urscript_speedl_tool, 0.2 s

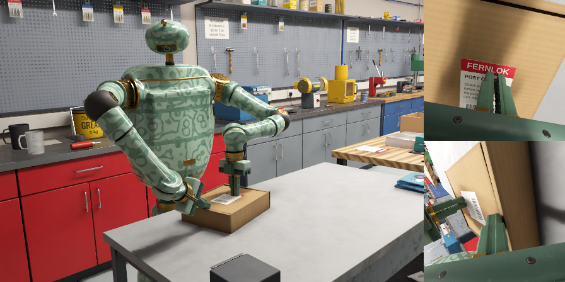R -35 448 1194, 52 57 64, -35 83 -44, 0. L 68 448 1314, -1 100 -5, 78 -3 -63, 5. Base. Camera 525, -1 19 98, 100 4 0

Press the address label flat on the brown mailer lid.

speedl(in_tool([0.000, 0.000, 0.000, 0.00, 0.00, 0.00]), a=5) # right
rq_move(255) # right
speedl(in_tool([0.000, -0.051, -0.005, 0.00, 0.00, 0.00]), a=5) # left
rq_move(237) # left
set_base([0.000, 0.000, 0.00])
